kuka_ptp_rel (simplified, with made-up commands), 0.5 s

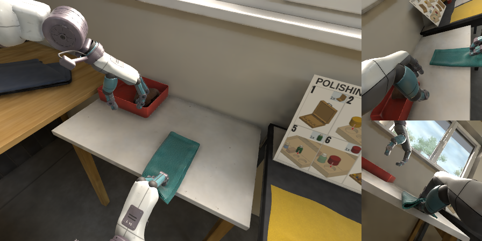R joints 51 39 -92 115 -62 -86 102, 554 -46 33, 81 -2 -59, 59 0 81, 0, tips 19 45 154, 29 63 155, 6 63 154. L joints 98 54 -95 105 74 -41 7, 703 160 141, 0 1 -100, -67 74 1, 58, tips 21 -18 154, 30 -97 154, 6 -97 155. Torso joints 494. Base. Camera 335 -158 514, 70 23 -68, 40 -91 11

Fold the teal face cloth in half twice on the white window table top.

R: PTP_REL {A1 5.82, A2 2.17, A3 6.33, A4 10.29, A5 27.04, A6 0.87, A7 -11.75}
L: PTP_REL {A1 0.05, A2 0.01, A3 0.03, A4 0.00, A5 0.04, A6 -0.03, A7 -0.02}
L: GRIP(58.6)
